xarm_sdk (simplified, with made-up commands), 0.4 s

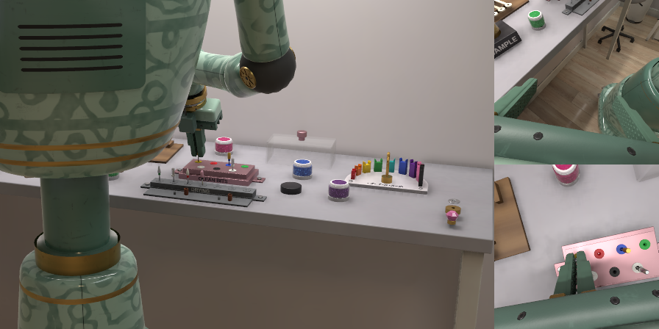R 466 -268 49, 32 -18 -93, -49 -87 0, 4. L 334 148 60, 9 -77 -63, -98 5 -20, 110. Base. Camera -1160 29 554, 92 -23 -31, -24 -97 2
right.set_servo_cartesian([466.0, -267.6, 49.4, -179.8, -21.7, -29.4])
right.set_gripper_position(29)
left.set_servo_cartesian([333.8, 147.7, 60.5, -162.5, -48.8, -106.2])
left.set_gripper_position(850)
base.move(0.0, 0.0, 0.0)

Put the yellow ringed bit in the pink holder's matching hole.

right.set_servo_cartesian([466.1, -268.5, 45.0, -179.7, -21.6, -29.5])
right.set_gripper_position(0)
left.set_servo_cartesian([333.6, 147.7, 60.5, -162.5, -48.8, -106.2])
base.move(-0.1, 0.0, 0.0)
